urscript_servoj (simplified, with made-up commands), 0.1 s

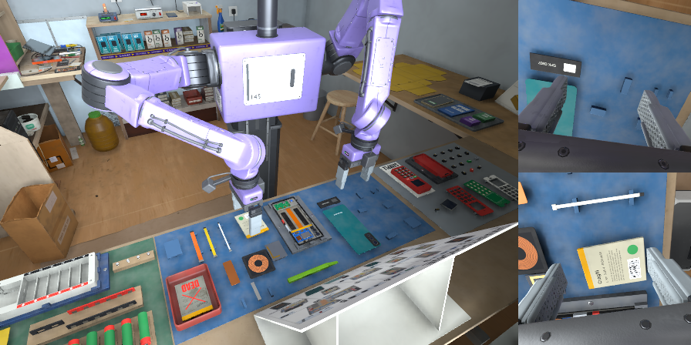R joints 108 48 59 114 71 83 118, 451 -179 55, 0 -1 -100, -98 -18 0, 92. L joints 150 -1 15 122 -4 -34 40, 413 159 73, 0 -1 -100, -12 99 -1, 82. Torso joints 730. Base. Camera 954 -294 618, -75 22 -62, 28 96 0
right: servoj([1.8924, 0.8320, 1.0342, 1.9917, 1.2343, 1.4473, 2.0613])
right: rq_move(5)
left: servoj([2.6155, -0.0157, 0.2575, 2.1299, -0.0705, -0.5898, 0.7015])
left: rq_move(33)
set_torso([0.730])
set_base([0.000, 0.000, 0.0000])

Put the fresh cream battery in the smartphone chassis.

right: servoj([1.8866, 0.8183, 1.0433, 2.0282, 1.2272, 1.4421, 2.1101])
set_base([0.000, 0.000, 0.0003])
